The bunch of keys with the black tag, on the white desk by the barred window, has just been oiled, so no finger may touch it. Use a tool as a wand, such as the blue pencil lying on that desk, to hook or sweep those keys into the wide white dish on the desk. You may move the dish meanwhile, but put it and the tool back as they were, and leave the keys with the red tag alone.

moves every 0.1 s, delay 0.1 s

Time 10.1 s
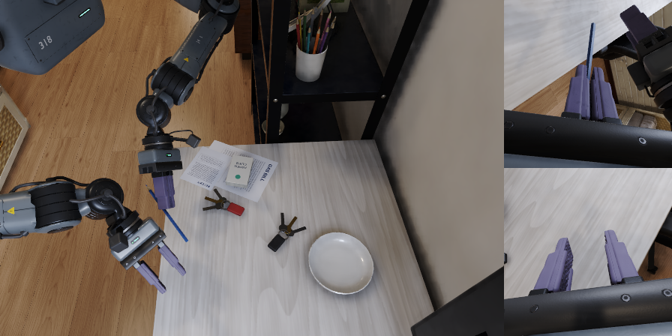C553 R467674310560561448426518435040e353625311 L451669351513560421465428440006e478624476

R550498504501501497500 L489490510498489513500
R549499505 L488491511499488513500
R550499505500500498500 L489491511499488513500
R550499504500500498500 L490490510498489513500
R549499504500501498500 L491490510497489513500
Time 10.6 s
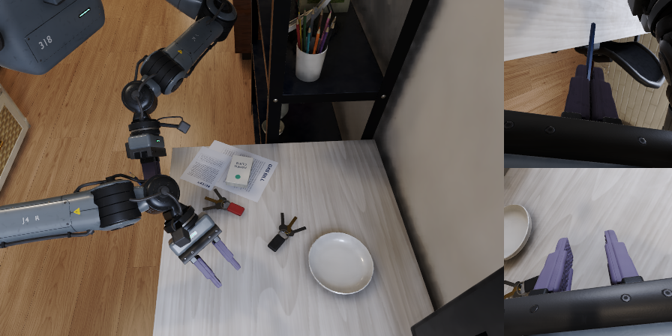C553 R492673312562559448426521436040e372633316 L446664356516561422494422438006e476631478

R549499505501501498500 L491491511498488513500
R549499505501500498500 L491491511498488513500
R548499503500500497500 L491490510498489512500
R543499503 L491491510498489512500
R536499503500501498500 L492491510498489512500
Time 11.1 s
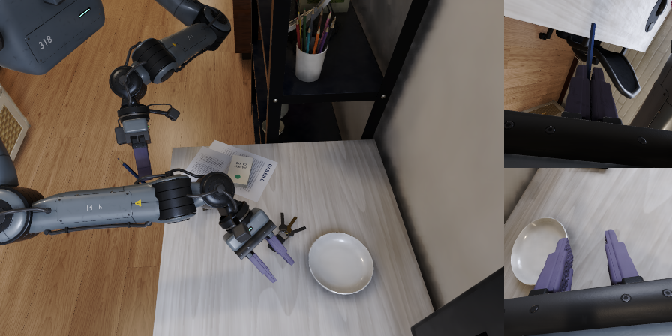C553 R522673315564557448427525437040e401632328 L441658363518561423530422445006e469641479

R525500502 L494493508498491510500
R514500500 L497495506498493507500e493507498
R506500499
L499499501
L499500500
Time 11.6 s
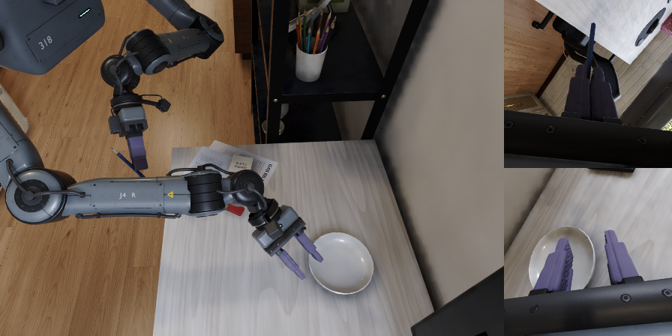C553 R532673316564557448426526437040e408630333 L438656366519561423547426452006e466645479

hold
hold
hold
R504507498500500500488
R508515497
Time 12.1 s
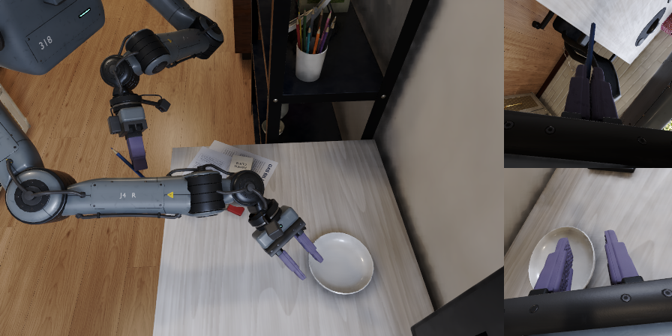C553 R532673316564557448426526437040e408630333 L438656366519561423547426452006e465645478

R512521496
R514524495501500500500
R512523496
R509519498
R506516499
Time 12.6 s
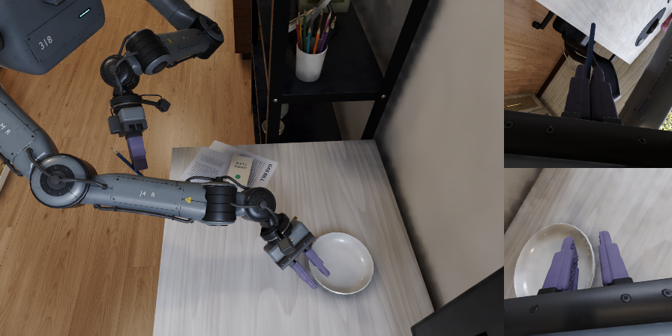C553 R539685313564557448426526438028e415630341 L438656366519561424546426452006e465645478

R505514500
R505512500
R504511500
R502506501
hold
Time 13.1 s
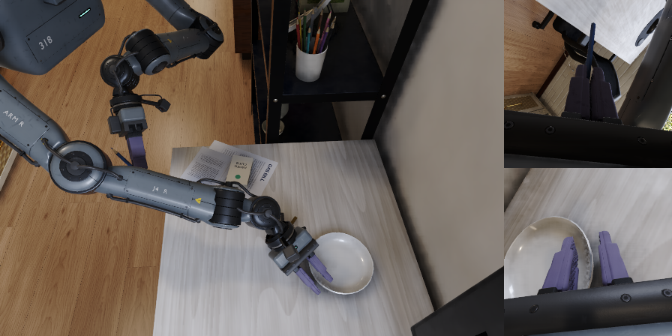C553 R541692313564557448426526438028e421630348 L438656366519561424546426452006e465645478

hold
R500500499500500500472
hold
hold
hold
